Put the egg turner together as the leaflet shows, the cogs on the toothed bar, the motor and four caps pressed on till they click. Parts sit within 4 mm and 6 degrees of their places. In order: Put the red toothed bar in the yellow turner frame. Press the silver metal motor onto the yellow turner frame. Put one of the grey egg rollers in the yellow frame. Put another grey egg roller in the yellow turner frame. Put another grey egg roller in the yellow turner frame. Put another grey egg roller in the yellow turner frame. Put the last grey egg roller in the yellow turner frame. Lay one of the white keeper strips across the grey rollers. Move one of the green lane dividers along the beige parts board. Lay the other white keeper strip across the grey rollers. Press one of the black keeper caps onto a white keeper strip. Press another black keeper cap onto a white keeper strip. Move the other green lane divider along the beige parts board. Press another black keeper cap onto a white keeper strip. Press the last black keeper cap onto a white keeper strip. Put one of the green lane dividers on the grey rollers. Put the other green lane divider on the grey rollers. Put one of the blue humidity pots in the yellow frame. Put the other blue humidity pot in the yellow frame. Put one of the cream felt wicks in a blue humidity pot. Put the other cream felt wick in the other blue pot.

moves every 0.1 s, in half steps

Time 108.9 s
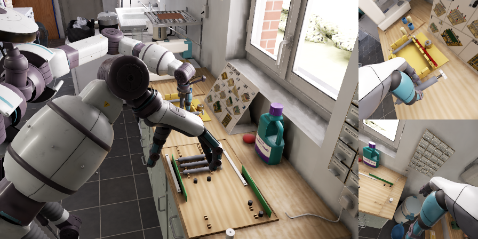C531 R503609387500600501600500504119t521486652i530630654m506630655e402617323 L512703607509591461519460411014t521459653i529425655m505424654e411615643

L488474604465496492500e411504545
L486494603465498492500e425510535
L488520597467498493500e440516526
L493544567475498494500
L496562536488498497500
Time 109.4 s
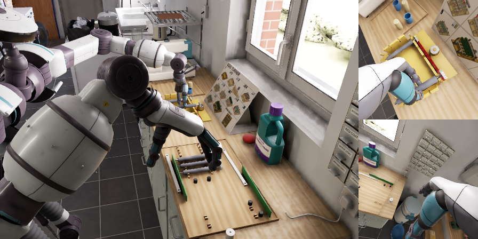C531 R502609387500600500600500504119t521486652i530630654m506630655e402616323 L509706628515577438518436425014t521459653i529425655m505424654e395618651

L501554510
L502536501t501484495i500512496m501506497
L499516497
hold
hold
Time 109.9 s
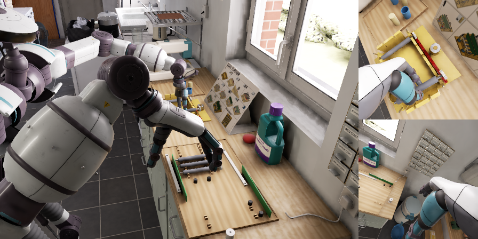C531 R503609387500600500600500504119t521486652i530630654m506630655e402616323 L509712629516577438518436425014t521459653i530425655m506424654e395621651

hold
hold
hold
hold
hold
hold
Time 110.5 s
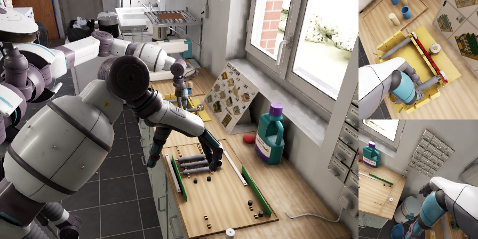C531 R503609387500600500600500504119t521486652i530630654m506630655e402616323 L509712629516577438518436425014t521459653i530425655m506424654e395621651

L501502498
L502506497499500502500
L502508494498500503500
L503510492498500503500
L502510494500500504500
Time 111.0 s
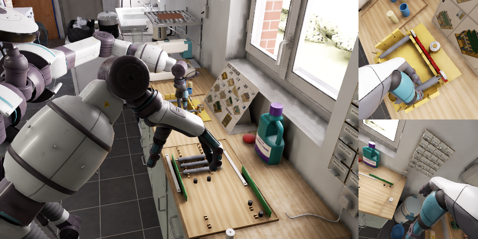C531 R503609387500600500600500504119t521486652i530630654m506630655e402616323 L510714627514576437519436426014t521459653i530425655m506424654e397621650

L500510496
L500510496499498502500
L500512496
L501512498
L500510500
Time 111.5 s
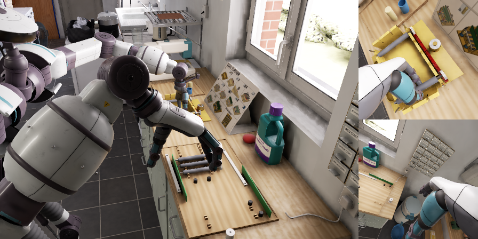C531 R503609387500600500600500504119t521486652i530630654m506630655e402616323 L510717627514576437521436426014t521459653i530425655m506424654e398622649

L500510500
L500510500
L500510500
L500508500
L500506500
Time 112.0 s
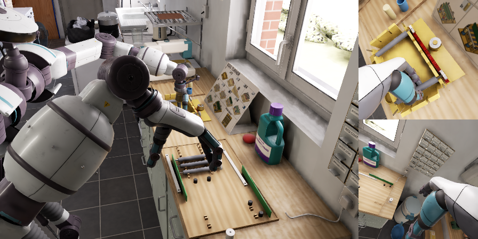C531 R503609387500600500600500504119t521486652i530630654m506630655e402616323 L510719627514576437521436426014t521459653i530425654m506424654e399623649

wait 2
Lt500491497i500506498m500503499
Lt500499500i500501500m500501500
Lt500501500i500499500m500499500
hold
Li500499500m500499500
Lt500500499i500499500m500498500
Lt500502500i500496500m500496500
Lt500503500m500496500
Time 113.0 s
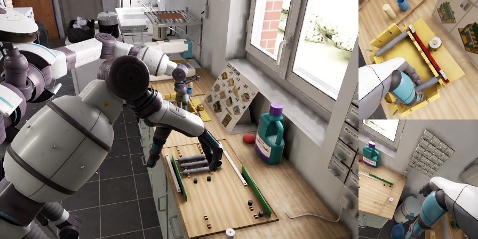C531 R503609387500600500600500504119t521486652i530630654m506630655e402616323 L510719627514576437521436426019t521462653i530422655m506422654e399623649

Li500498500m500496500
Lm500496501
Lt500503500m500496501
Lm500495501
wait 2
Lt500503501m500495502
L500498504
L498490511
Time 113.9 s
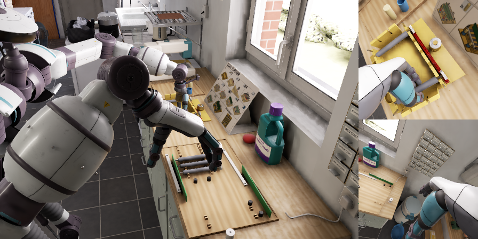C531 R503609387500600500600500504119t521486652i530630654m506630655e402616323 L510719627514577437521436426025t521464653i530420655m506418654e399623649

L496474517e492486505
L497454519t501500500m500500501
L498432511502502501500t500501500i500498500m500501500
L499418487503502502500
L504422453506500502500i500498500m500501499
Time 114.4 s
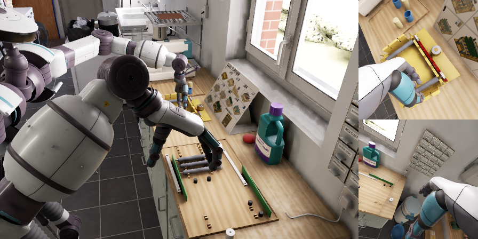C531 R502609387500600500600500504119t521486652i530630654m506630655e402616323 L509704628513578438521437425028t521466653i530418655m506417655e396619650

L511446417511500502500t500501500e523478491
L514474393514502504500e542482482
L518490383514502504500e554488475
L517500382514500504500e563492469
L515496384515500503500e565490466
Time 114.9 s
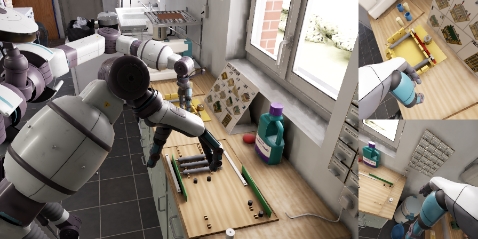C531 R503609387500600500600500504119t521486652i530630654m506630655e402616323 L513699601511585448522447418028t521467653i530418655m506417654e406615646

L513498384515500503500e568492461
L514498386515500503500e571494456
L515498384515500503500e581492445
L514502383514502504500e582492439
L515500384514502504500e580492435
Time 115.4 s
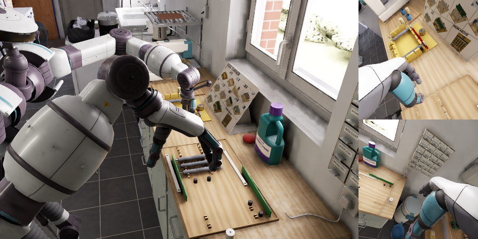C531 R503609387500600500600500504119t521486652i530630654m506630655e402616323 L517698572509591460523459412029t521467653i530418655m506417654e425613634

L517498385515500503500e583492427
L514500386515500503500e583494420
L514498386515500503500e581496412
L515498384515500503500e578496405
L515506384514500504500e575500398
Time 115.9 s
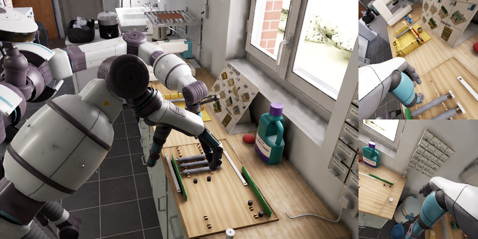C531 R502609387500600500600500504119t521486652i530630654m506630655e402616323 L521698543507596473524473407029t521467653i530418655m506417654e446611612

L511524398514500504500e565510406
L510542426511500502500e546520425
L505556456e529530452
L504544483e512522477
L499528497
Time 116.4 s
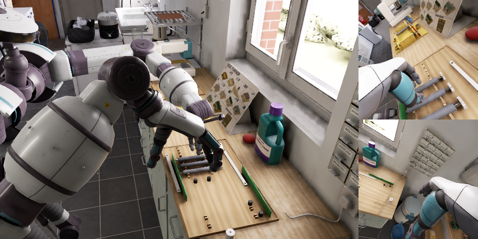C531 R503609387500600500600500504119t521486652i530630654m506630655e402616323 L523709529505598480524479405029t521467653i530418655m506417654e457616595

L499512502
hold
hold
hold
hold
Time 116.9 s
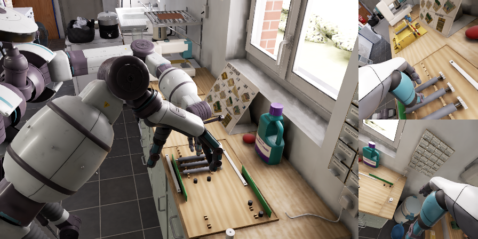C531 R503609387500600500600500504119t521486652i530630654m506630655e402616323 L523710529505598479524478405029t521467653i530418655m506417654e457617595

hold
hold
L500504504
L497512508
L495526516502500501500
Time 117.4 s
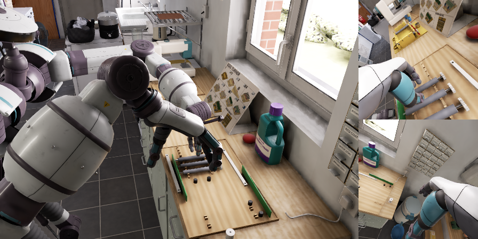C531 R503609387500600500600500504119t521486652i530630654m506630655e402616323 L522711530505598479524478405029t521467653i530418655m506417654e457617596

L495534518
L499538513
L500536504
L499528497
L499518497
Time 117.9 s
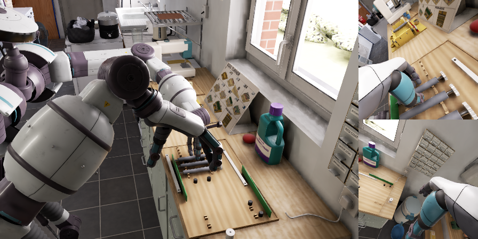C531 R503609387500600500600500504119t521486652i530630654m506630655e402616323 L522720532505598480524479405029t521467653i530418655m506417654e456622596

L499510497
hold
hold
Lt500498500i500502500m500501500
Lt500495500i500505500m500505500
Li500505500
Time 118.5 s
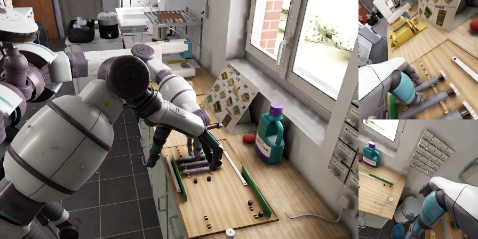C531 R503609387500600500600500504119t521486652i530630654m506630655e402616323 L522720532505598480524479405023t521464653i530421655m506420654e456623596

Lt500496500i500505500m500505500
Lt500496500m500505500
Lt500496500i500500499m499500500
Lt500496500
Lt500497499i500504499m500502499
